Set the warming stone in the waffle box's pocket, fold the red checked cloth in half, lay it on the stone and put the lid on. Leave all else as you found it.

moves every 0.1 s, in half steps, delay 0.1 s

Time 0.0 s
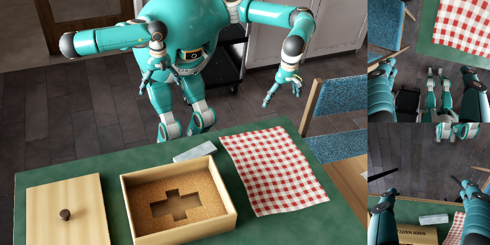C545 R474733533500600501589500545126t500425646i512574647m488574647e401689534 L590743526500600500411501454126t500575645i512426647m488426647e614699595

hold
B503498499
B510494496
B521489491
B532483487
B541477484
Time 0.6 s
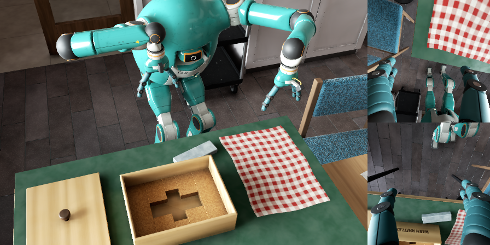C545 R472733527500600500590500543126t500425646i512574647m488574647e400689531 L588742518500600500410500456126t500575645i512426647m488426647e613699589

B547473481
B552470479
B555468477
B557467476
B556467477
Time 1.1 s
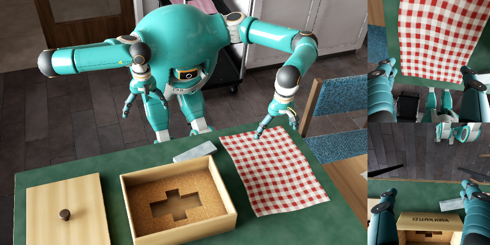C545 R461733497500600500593500536126t500425646i512574647m488574647e390689508 L576743480500600500407500463126t500575645i512426647m488426647e607699550

B554469478
B549472480
B542476482
B534480486
B525485490
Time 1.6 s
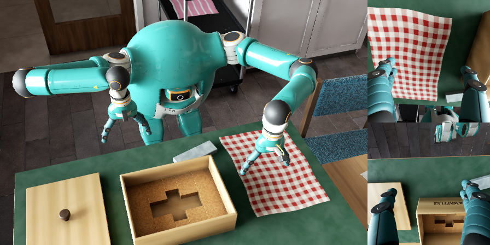C545 R448734469500600501596500529126t500425646i512574647m488574647e377689485 L561743443501600501405501470126t500575645i512426647m488426647e597699509

B515492494
hold
hold
hold
hold
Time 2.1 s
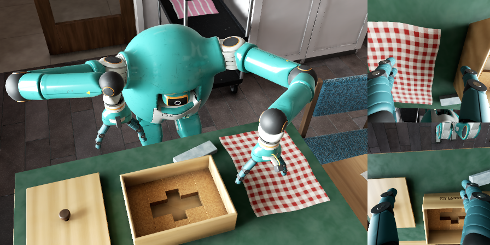C545 R445733464500600501596500528126t500425646i512574647m488574647e373689479 L558743436500600500404501471126t500575645i512426647m488426647e594699499

hold
hold
hold
hold
hold
R509502502500492500500t500506500i500494500m500494500 L508502506500492500500t500494500i500506500m500506500
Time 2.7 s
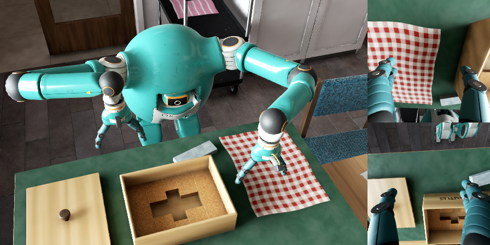C545 R445733464500600501596500528126t500425646i512574647m488574647e374689479 L558743436500600500404501471126t500575645i512426647m488426647e594699499

R521502506500484500500t500512500i500488500m500488500 L516506515500482500500t500488500i500512500m500512500
R532502507500474500500t500511500i500489500m500489500 L526510522500472500500t500488500i500512500m500512500
R538504509500468500500t500509499i500490499m500490499 L532512527500466500500t500490500i500511500m500511500
R543504510500466500500t500507500i500489500m500489500 L535512530500464500500t500493500i500511500m500511500
R543504510500466500500t500506500i500489500m500489500 L534512531500464500500t500495500i500511500m500511500
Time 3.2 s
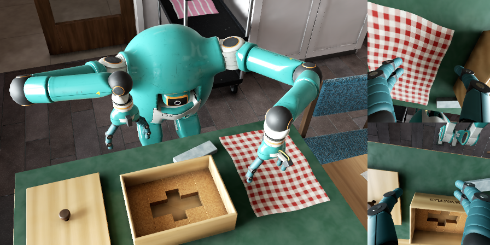C545 R452734466500600501588500547104t500439646i512559647m488559647e378688474 L564745441501600500413501451103t500561646i512441647m488441647e599700503

R544504509500464500500t500506500i500488500m500488500 L534512531500462500500t500495500i500511500m500511500
R544506509500464500500t500507500i500496500m500496500 L535512530502462501500t500494500i500511500m500511500
R543506510500464500500t500507500i500496500m500496500 L535512530502462501500t500492500i500504500m500504500
R543504510500464500500t500508500i500497500m500497500e542494475 L535512530501462498500t500492500i500504500m500504500
R544504511500464500500t500499500e544494476 L534512531501464498500t500491500
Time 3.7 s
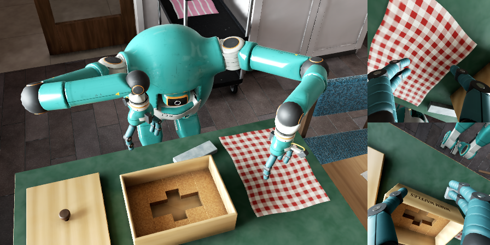C545 R464736468499600501568500574083t500449646i512548647m488548647e390688465 L573748449500600501435501424080t500552646i512455647m488455647e608701513

R545504510500464500500t500508500i500489499m500489499e544496476 L534514531500464500500t500497500i500506500m500506500
R544504509501464498500t500503500i500499500m500499500 L535514530500462500500t500501500i500502500m500502500
R543504510501464498500t500503500i500498500m500498500 L535512530500462500500t500498500
R543506510500466500500i500504500m500504500 L534512531500462500500t500494499i500504499m500504499
R543504510498466499500 L535512530500462500500t500485499i500511499m500511499
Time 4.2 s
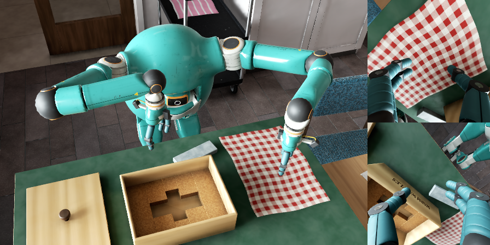C545 R476737471500600501540499592072t500454646i512543647m488543647e402688458 L583752457501600501466501406071t500546646i512458647m488458647e614701523

R544504511498464499500t500500499 L535512530500462500500t500499500i500501500m500501500
R543506510500464500500 L534512531501464498500t500503500i500495500m500495500
R543508510500464500500 L535512530501464498500
R543508510500464500500 L535514530502464501500
R541510509500464500500 L534512528500464500500i500498500m500498500
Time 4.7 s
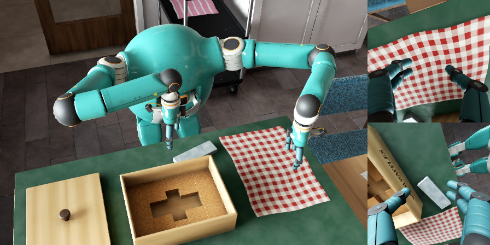C545 R488738473500600501507499600074t500454645i512545646m488545646e416689453 L592755466501600501500501400068t500543646i512458646m488458646e619701533

R540514508500464500500e543504493 L531510529500466500500
R537518508500464500500 L524508521500474500500
R537520508498464499500 L516506515500482500500
R534524508498464499500 L508504506500490500500
R534526508500466500500 L503502502
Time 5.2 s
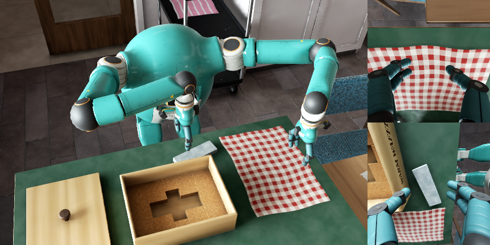C545 R498743475500600500473500596074t500453645i512545646m488545646e428692451 L599757471501600501524501403069t500544645i512457646m488457646e621700541

R532528507500466500500
R531526506500468500500
R522522504500476500500
R515514504500484500500
hold
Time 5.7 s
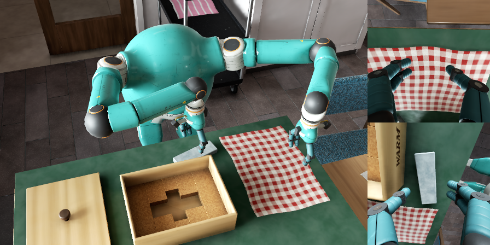C545 R505749477499600500449499586074t500453645i512545646m488545646e437697449 L599757472501600501525501403069t500544645i512457646m488457646e621700542

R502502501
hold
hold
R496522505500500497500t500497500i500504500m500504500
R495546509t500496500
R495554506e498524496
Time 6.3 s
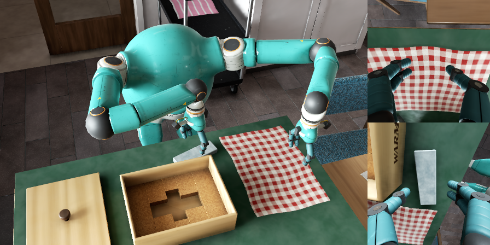C545 R506753478500600500447500585077t500452645i512546646m488546646e437699449 L599757472500600501525501403069t500544645i512457646m488457646e621700542

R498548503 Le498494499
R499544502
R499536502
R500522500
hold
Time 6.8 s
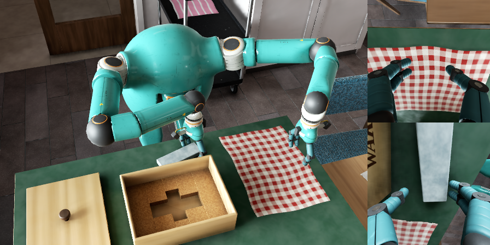C545 R505765479500600500447500585082t500450645i512548646m488548646e437705448 L599757471500600501525501403069t500544645i512457646m488457646e621700542

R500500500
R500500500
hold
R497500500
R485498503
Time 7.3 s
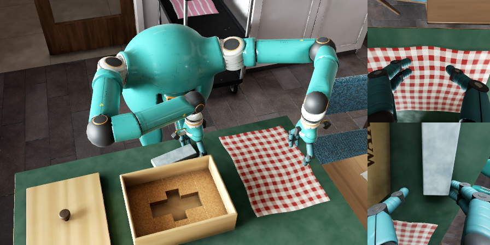C545 R505765479501600500447500585082t500450645i512549646m488549646e437706448 L599757472500600501525501403069t500544645i512457646m488457646e621700542

R472498504t500506500i500495500m500495500
R461498498500502500500t500507500i500494500
R456500489m500495500
R452502481502504501500i500496500m500496500
R450502477502506501500
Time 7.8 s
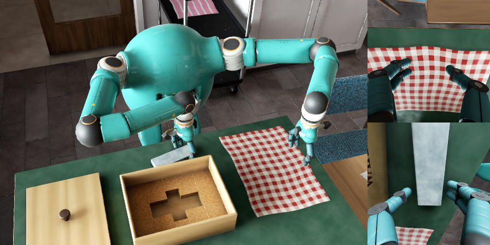C545 R496765478501600500448501585071t500456645i512544646m488544646e429706448 L599757472500600501525501403069t500544645i512457646m488457646e621700542

R456502479500506500500t500502500i500498500
R468502483500504500500t500501500
R485500491
R495500496
hold
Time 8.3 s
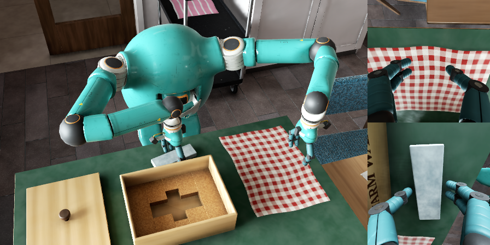C545 R488765474501600500451500587068t500457645i512542646m488542646e417706449 L599757472500600501525501403069t500544645i512457646m488457646e621700542

hold
Rt500504500i500496500m500496500
Rt500512500i500488500m500488500
Rt500512500i500488500m500488500
Rt500512500i500488500m500488500
Rt500503500i500498500m500498500
Rt500512497i500492498m500492498
Rt500522493i500484496m500484496
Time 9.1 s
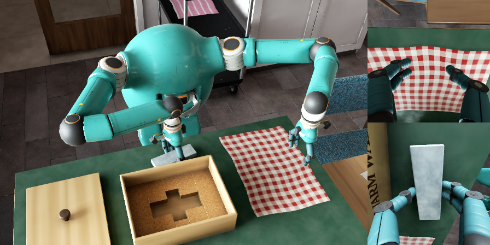C545 R488765473500600500451500587047t500468645i512532646m488532646e417706449 L599757471500600501525501403069t500544645i512457646m488457646e621700542

Rt500527491i500480495m500481495
Rt500528490i500478494m500478494
hold
R499496502
R499476502
R500448500
R501420498e500448510
R502400497500502500500
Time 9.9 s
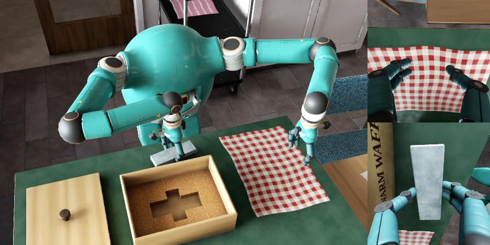C545 R487758474500600500451500587046t500469645i512532646m488531646e417704449 L599757471501600501525501403069t500544645i512457646m488457646e621700542

R502394481499504502500
R503404457500506500500
R505436428500508500500
R505466405500512500500e493494502
R506486394500514500500e498502499
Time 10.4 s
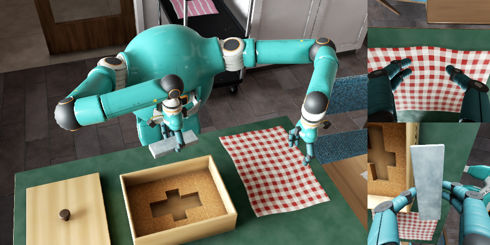C545 R488736462500600500456500590046t500469645i512532646m488531646e416693452 L599757472501600501525501403069t500544645i512457646m488457646e621700542

R506496391500514500500e508508496 L500500500
R507500392499514502500e516508495
R507500392497514500500e522508494
R508512398497512500500e526514492
R507532409498510499500e525520491
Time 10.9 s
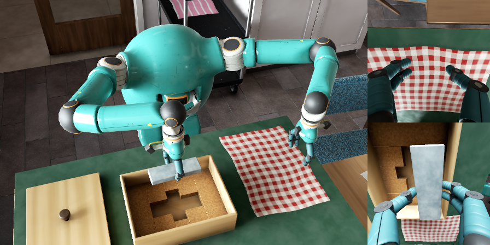C545 R489736433500600501468499595046t500469645i512532646m488531646e419694451 L599757471501600501525501403069t500544645i512457646m488457646e621700542

R505556438498508499500e510526493
R503570467e503532492
R503564487e498534493
R502546497e498522496
R502524501e496512499
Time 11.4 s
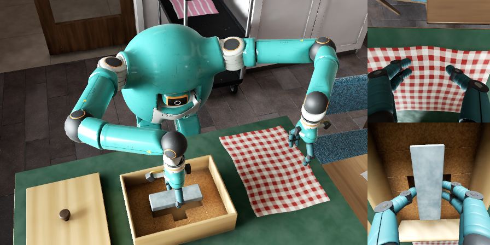C545 R490751421500600501472499596046t500469645i512532646m488531646e422702449 L599757471501600501525501403069t500544645i512457646m488457646e621700542

Re497500500
hold
hold
R499498502
R499502502
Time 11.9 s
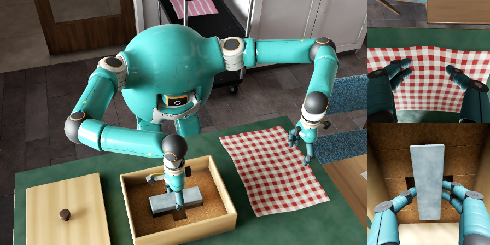C545 R490753421500600500472500596046t500469645i512532646m488531646e421703449 L599757471500600501525501403069t500544645i512457646m488457646e621700542

R500506503
R502508501
R502510501500498500500
R500510503
R500508503
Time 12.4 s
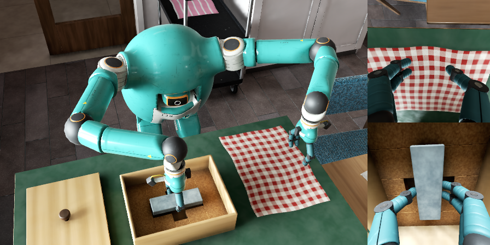C545 R490756421500600500472500596046t500469645i512532646m488531646e421704449 L599757471500600501525501403069t500544645i512457646m488457646e621700542

R500508500
R500508500
R500508500
R500508500
R500508500
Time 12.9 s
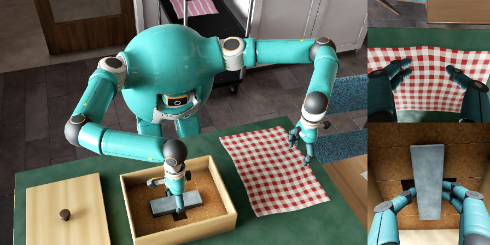C545 R490759421500600500472500596046t500469645i512532646m488531646e421706448 L599757471500600501525501403069t500544645i512457646m488457646e621700542

R500508500
R500508500
R500510503
R500508503
R500508500
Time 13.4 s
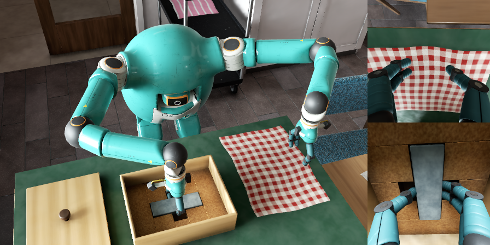C545 R490762422500600500471500596046t500469645i512532646m488531646e421708448 L599757471500600501525501403069t500544645i512457646m488457646e621700542

R500508500
R500508500
R500498500
hold
hold
hold
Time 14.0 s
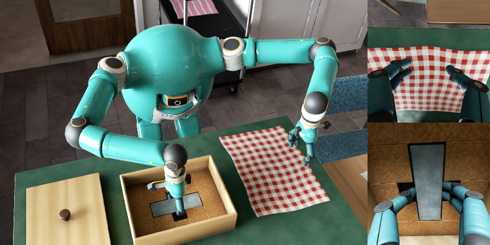C545 R490763421500600500471500596046t500469645i512532646m488531646e421708448 L599757471500600501525501403069t500544645i512457646m488457646e621700542

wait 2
R499500502t500522494i500482496m500483496
Rt500509498i500493499m500493499
Rt500499500i500501500m500501500
Rt500498500i500502500m500502500
Rt500498500i500503500m500503500
Rt500497500i500504500m500504500
Rt500495500i500504500m500504500
hold
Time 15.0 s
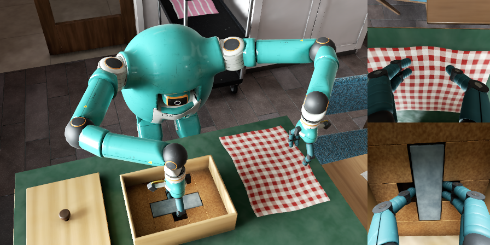C545 R490763422500600500472500596053t500465645i512535646m488534646e421708448 L599757471500600501525501403069t500544645i512457646m488457646e621700542

Rm500502500
hold
hold
hold
R500476500 L500498497500498500500
R500450500 L496498495500496500500
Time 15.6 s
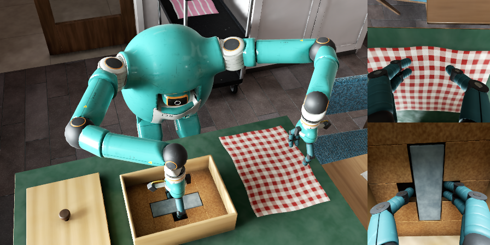C545 R490763422500600500472500596060t500461645i512538646m488537646e421708448 L599757471500600501525501403069t500544645i512457646m488457646e621700542

R502422501
R508406503
R528406516
R551420532t500496500i500504500m500505500e555454504
R573448543t500495500i500505500e566464506 L501500498
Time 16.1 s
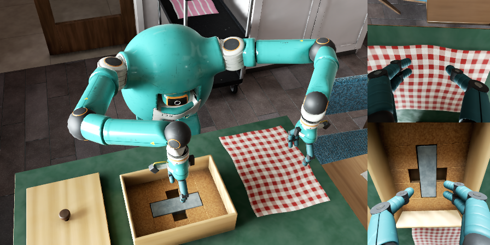C545 R494741424501600500471500596060t500461645i512538646m488538646e424700449 L598757471501600501526501404069t500544645i512457646m488457646e621700541

R587476552500502503500i500505500m500505500e578478507
R593494556e581488509 L500500500
R593496556
R593502556
R593502556500502500500
